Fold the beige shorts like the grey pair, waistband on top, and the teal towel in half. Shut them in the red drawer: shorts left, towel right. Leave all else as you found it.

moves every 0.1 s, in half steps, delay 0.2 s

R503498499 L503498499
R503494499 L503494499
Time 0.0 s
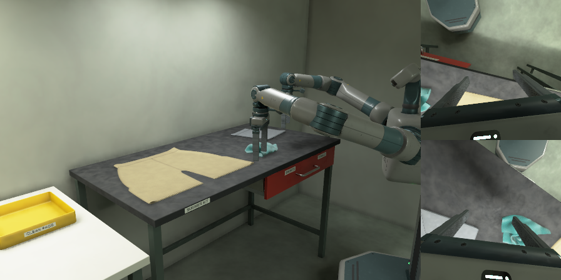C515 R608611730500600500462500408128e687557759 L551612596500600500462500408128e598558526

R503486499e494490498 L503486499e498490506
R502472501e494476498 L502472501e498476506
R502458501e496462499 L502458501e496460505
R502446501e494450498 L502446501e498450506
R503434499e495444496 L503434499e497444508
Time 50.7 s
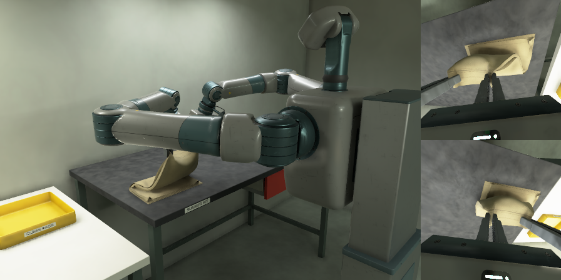C515 R475604596462592509435481426009e582535618 L455604577491592538425520436008e434546470

hold
hold
R497500503503500503500 L497500503503500503500
R493500508506500506500 L493500508506500506500
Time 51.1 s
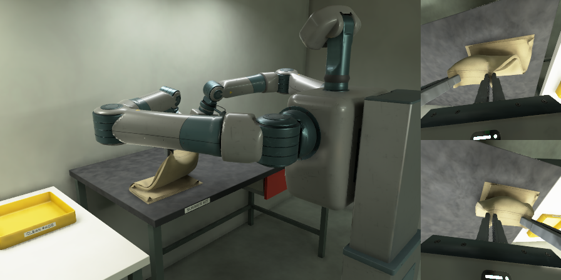C515 R476603596462592509435481426009e582534618 L455603576491592539425520436008e434546470

R486502514510500512500 L486502514511500510500
R482504521514500515500 L482504521514500514500
R479504524515500516500 L479504524515500516500
R476504525517500517500 L476504525517500517500
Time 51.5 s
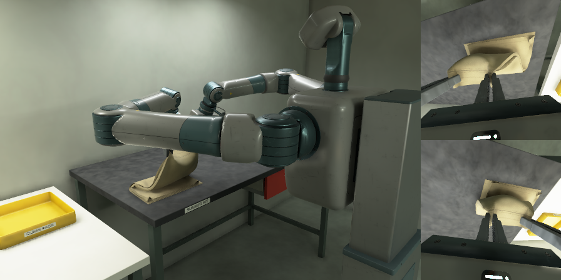C515 R475603597460591512436481426009e582535618 L454603578489590541425519437008e434547470

R476506525517500517500 L476504525517500517500
R479506524517500517500 L477506524515500516500
R482504521514500515500 L480504520514500514500
R485502518512498513500 L485502518513500511500
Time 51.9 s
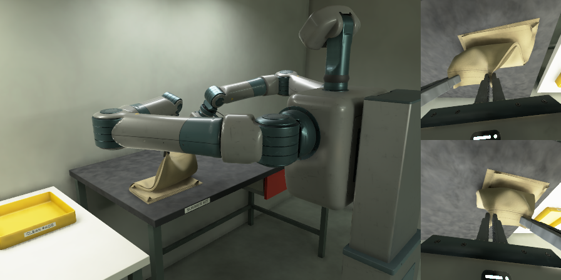C515 R471605601452585520437482424009e582537618 L450605582481585549423518439008e434550469

R492500512 L492500510
hold
R500498500501500503500 L500498500501500503500
hold
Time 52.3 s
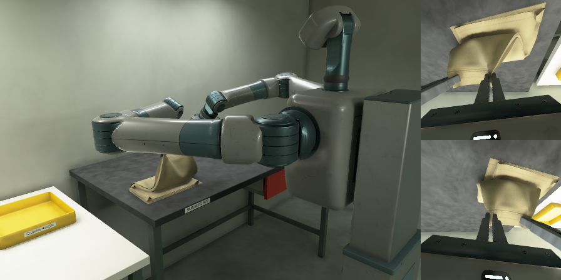C515 R468606605445580526439483423009e583539619 L447606585475580555422517440008e434552468

hold
hold
hold
R497482503502500501500 L497484503502500501500
